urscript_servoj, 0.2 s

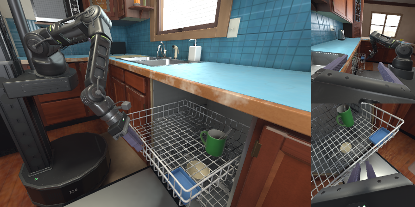R joints 30 59 -58 102 -61 -51 53, 319 -674 659, 49 -27 -83, -49 -87 0, 20. L joints 91 70 103 127 -13 54 102, 383 79 1077, 3 -98 -17, -99 -1 -14, 110. Torso joints 504. Camera 142 -1099 1031, 48 79 -38, 85 -52 -1
servoj([0.5202, 1.0267, -1.0170, 1.7846, -1.0679, -0.8957, 0.9321]) # right
rq_move(207) # right
servoj([1.5836, 1.2266, 1.7997, 2.2236, -0.2204, 0.9476, 1.7870]) # left
rq_move(0) # left
set_torso([0.504])

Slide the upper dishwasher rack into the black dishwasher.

servoj([0.5021, 1.0558, -0.9842, 1.6875, -1.0630, -0.8846, 0.9508]) # right
rq_move(208) # right
servoj([1.5826, 1.2259, 1.8008, 2.2226, -0.2194, 0.9480, 1.7880]) # left
